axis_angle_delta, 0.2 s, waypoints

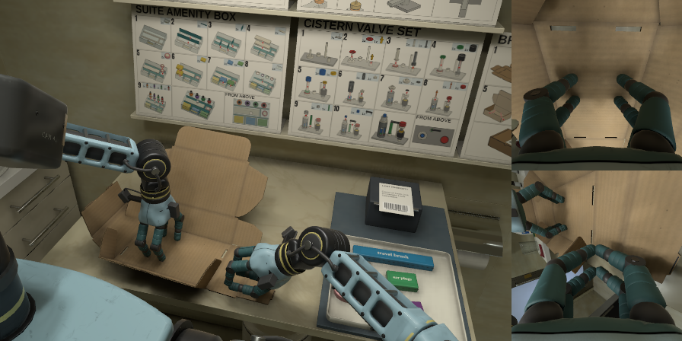R 430 -124 46, 14 73 -66, -1 -67 -74, 0, tips 19 -7 130, 19 4 130, -19 5 130, -19 -7 130. L 509 70 18, 0 0 -100, 99 -11 0, 52, tips 19 35 131, 19 -34 131, -19 -34 131, -19 35 131. Base. Camera -146 -289 690, 82 18 -55, 23 -97 2

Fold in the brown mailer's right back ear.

right position: 12.8 -4.2 -1.2; rotation: -0.11 0.92 0.38 0.2; gripper: 0.4; thumb: 0.0 -0.5 0.1; index: 0.0 0.4 0.1; middle: 0.0 0.5 0.1; ring: 0.0 -0.5 0.1
left position: 0.0 0.1 -1.0; rotation: 0.07 -0.93 -0.37 0.2; gripper: 5.6; thumb: 0.0 0.1 0.0; index: 0.0 -0.3 0.1; middle: 0.0 -0.1 0.0; ring: 0.0 -0.1 0.0
base: 0.0 0.0 0.0
